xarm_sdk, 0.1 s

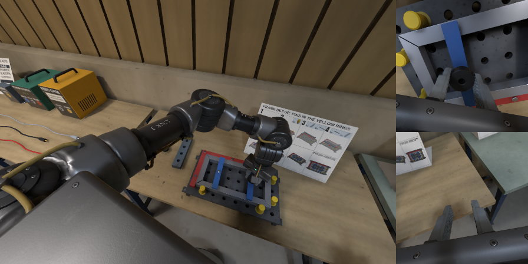R 365 -501 183, 79 0 -61, 0 -100 0, 34. L 514 -13 108, 0 0 -100, 27 96 0, 38. Base. Camera 120 40 728, 61 35 -72, 50 -87 0
right.set_servo_cartesian([364.6, -500.8, 183.5, -179.9, -52.1, -0.2])
right.set_gripper_position(259)
left.set_servo_cartesian([514.1, -13.1, 108.3, 179.9, 0.0, 164.4])
left.set_gripper_position(295)
base.move(0.0, 0.0, 0.0)

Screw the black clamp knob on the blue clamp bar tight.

right.set_servo_cartesian([364.7, -500.9, 183.4, -179.9, -52.1, -0.2])
left.set_servo_cartesian([514.2, -13.3, 108.2, 179.9, 0.0, 153.4])
left.set_gripper_position(221)
base.move(-0.1, 0.0, 0.0)
